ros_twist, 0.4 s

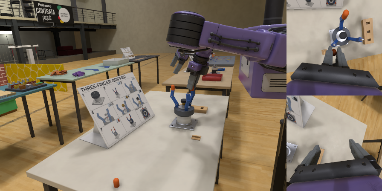R 485 -357 1044, 49 -12 -86, 34 -88 32, 94. L 347 -20 1011, 29 -15 -95, -47 -88 0, 15. Base. Camera 274 900 1242, 31 -91 -28, -95 -31 -5

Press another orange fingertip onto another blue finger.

right_twist: {linear: {x: 0.000, y: 0.000, z: 0.000}, angular: {x: 0.00, y: 0.00, z: 0.00}}
right_gripper: {position: 0.094}
left_twist: {linear: {x: 0.022, y: -0.011, z: -0.007}, angular: {x: -0.01, y: -0.01, z: 0.00}}
left_gripper: {position: 0.000}
cmd_vel: {linear: {x: 0.000, y: 0.000}, angular: {z: 0.000}}
